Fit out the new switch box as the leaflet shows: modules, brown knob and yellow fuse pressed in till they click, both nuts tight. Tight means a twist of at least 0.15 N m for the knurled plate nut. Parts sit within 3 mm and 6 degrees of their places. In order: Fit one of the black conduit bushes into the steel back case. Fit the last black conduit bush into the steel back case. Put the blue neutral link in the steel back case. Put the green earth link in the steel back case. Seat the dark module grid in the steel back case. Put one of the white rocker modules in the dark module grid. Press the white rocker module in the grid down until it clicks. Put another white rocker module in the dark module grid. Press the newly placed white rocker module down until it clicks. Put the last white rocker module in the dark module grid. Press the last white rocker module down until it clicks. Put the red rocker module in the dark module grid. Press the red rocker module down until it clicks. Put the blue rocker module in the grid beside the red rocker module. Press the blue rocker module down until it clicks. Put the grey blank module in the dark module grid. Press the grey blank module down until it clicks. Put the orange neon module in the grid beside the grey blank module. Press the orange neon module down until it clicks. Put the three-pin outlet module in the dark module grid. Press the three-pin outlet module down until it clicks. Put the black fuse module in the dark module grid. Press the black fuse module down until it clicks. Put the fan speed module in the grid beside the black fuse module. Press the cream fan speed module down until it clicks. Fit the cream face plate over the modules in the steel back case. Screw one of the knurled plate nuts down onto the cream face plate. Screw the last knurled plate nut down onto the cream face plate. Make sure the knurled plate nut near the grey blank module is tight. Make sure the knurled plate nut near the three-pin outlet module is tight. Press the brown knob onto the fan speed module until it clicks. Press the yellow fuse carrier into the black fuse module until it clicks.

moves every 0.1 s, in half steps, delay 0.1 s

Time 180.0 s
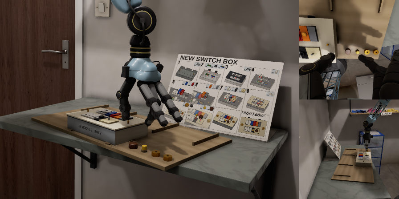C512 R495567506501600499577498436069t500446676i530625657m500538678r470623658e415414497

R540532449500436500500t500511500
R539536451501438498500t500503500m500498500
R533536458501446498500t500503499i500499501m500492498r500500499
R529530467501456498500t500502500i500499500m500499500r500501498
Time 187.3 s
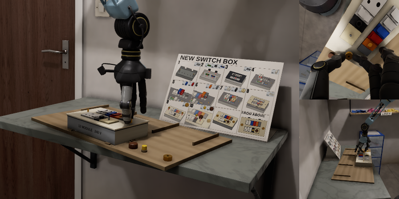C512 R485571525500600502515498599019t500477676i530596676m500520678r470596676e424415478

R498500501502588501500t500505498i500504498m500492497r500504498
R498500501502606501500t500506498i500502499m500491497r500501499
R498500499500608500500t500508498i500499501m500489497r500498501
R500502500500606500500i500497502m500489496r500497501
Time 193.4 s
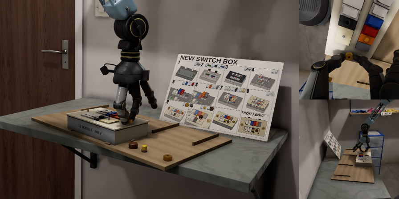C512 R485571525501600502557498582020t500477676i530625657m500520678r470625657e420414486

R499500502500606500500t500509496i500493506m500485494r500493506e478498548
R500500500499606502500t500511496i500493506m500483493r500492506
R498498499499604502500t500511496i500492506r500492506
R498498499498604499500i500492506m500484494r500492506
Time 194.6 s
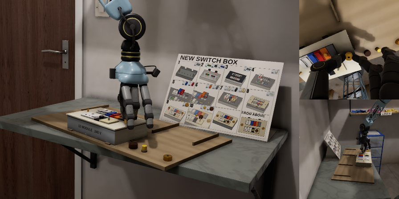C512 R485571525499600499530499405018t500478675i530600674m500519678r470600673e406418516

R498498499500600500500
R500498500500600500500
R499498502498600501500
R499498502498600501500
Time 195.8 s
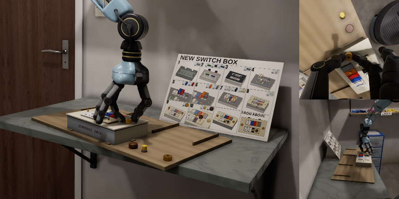C512 R485571525497600500404497473018t500478675i530595676m500519678r470596676e398428536

Rt500499500m500501500r500501500
R499494502500494500500r500501500
R500496500500462500500m500501500
R501500498500424500500t500499500m500501500
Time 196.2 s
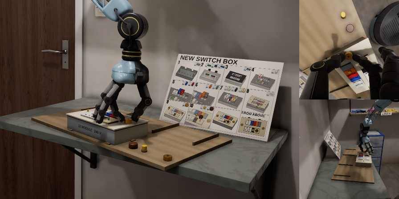C512 R485571526497600500405497469021t500476676i530595676m500520678r470596676e398427535

R501502498500404500500t500497500m500502500
R500498500500400500500t500495500m500504500
R498496499500400500500
R500494500502400501500t500498500i500509496m500504500r500508496
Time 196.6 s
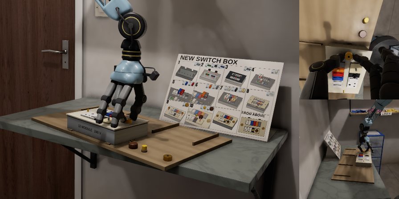C512 R485571525498600498447497415027t500473676i530595676m500523678r470596676e401423528

R501494498502400501500i500517491r500516491
R501498498501400498500i500517490r500521487
R500500500501400498500i500516489r500518487
R499500502502398501500i500514489
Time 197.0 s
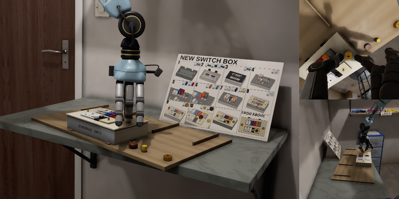C512 R485570525500600498518498402031t500472676i530611667m500526678r470614666e404418519

R502498501502396501500i500511492r500507494
R500500500502394501500i500507495r500505496
R500500500500394500500
R500500500500396500500r500501499
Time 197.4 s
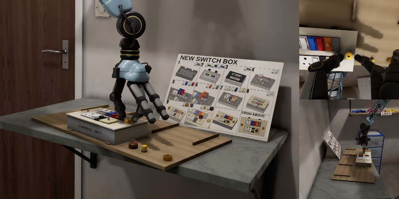C512 R485570525501600499582498442031t500472676i530625657m500526678r470624658e409415509

R500500500502396501500
R500500500502396501500i500501498
R500500500502396499500r500503497
R498500499502396501500i500503497
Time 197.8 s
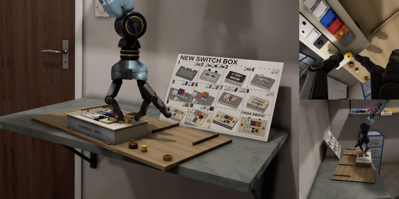C512 R485570525502600500599498516031t500472676i530622659m500526678r470621660e413413498

R498502499502396501500i500503497
R500506500502396501500i500503497
R500508500500396500500i500503497
R500504500500422500500i500503497
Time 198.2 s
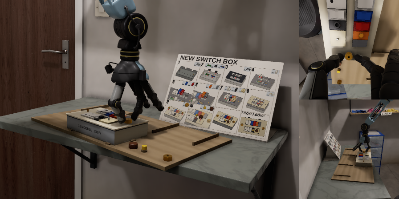C512 R485571525501600502559498580031t500472676i530620661m500526678r470622659e419413487

R500502500502464501500i500503497
R500500500502492501500
Ri500503497
Ri500507494r500503497
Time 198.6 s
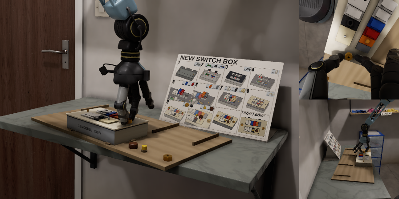C512 R485571526500600503536497593031t500472676i530618663m500526678r470622659e422415482

Rt500503500m500496500
R500500500500502500500t500507500m500493500
R500500500500504500500t500510500m500495500r500503497
R500500500500506500500t500504500m500495500
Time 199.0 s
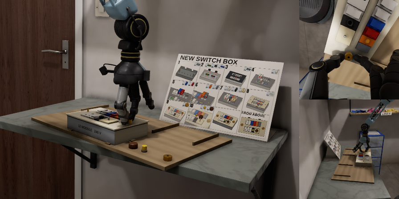C512 R485571525500600503537497593023t500475676i530624657m500522678r470621660e422415482

R500500500500530500500t500501500m500498500
R499500502500570500500t500504498i500499501m500492497r500502498
R499500502498596499500t500508497i500495504m500486495r500499501
R499500502498604499500t500512496i500491508m500483493r500495504
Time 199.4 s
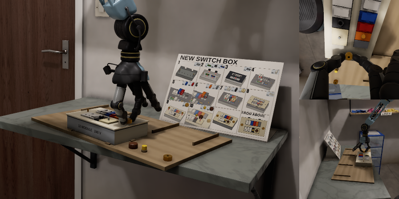C512 R485571525501600503566498575019t500477676i530624657m500519678r470620661e420414485

R499498502500604500500t500511496r500493506e477498550
R500498500500606500500t500512496i500492506m500484494r500492506
R500498500498606499500i500492506r500493505
R499498502498606501500i500492506
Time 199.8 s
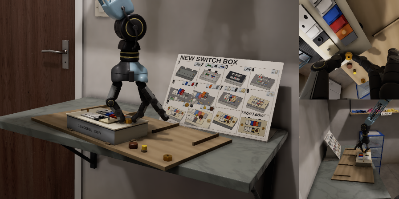C512 R485572525502600501600498507018t500477676i530614666m500518678r470611668e415414496

R499498502500604500500i500492505r500499501
R500498500500604500500i500496502
R500498500498604499500
R500498500498604499500i500496502
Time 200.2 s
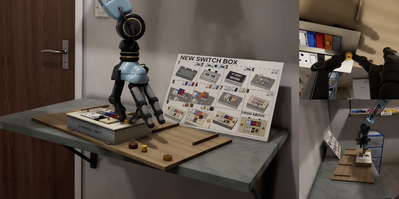C512 R485572525501600499570499428018t500478676i530606671m500519678r470608670e409416511

R500498500498604499500i500494504
R500498500500604500500e480518546
R500498500499604502500
R500498500498604501500i500500499m500483493
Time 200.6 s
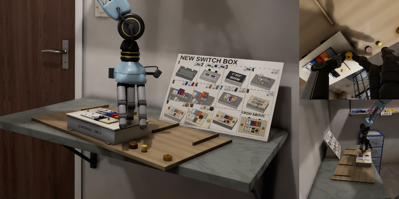C512 R485571525500600499510499401018t500478676i530601674m500519678r470608670e405418519

R500498500498602499500
R500498500498600499500i500501499
R500498500500598500500i500496502
R500498500500600500500
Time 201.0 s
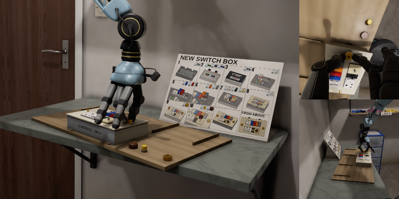C512 R485571525498600499440498420018t500478676i530601673m500519678r470608670e401423529

R500498500498600501500
R500498500498580501500
R500498500500542500500
hold
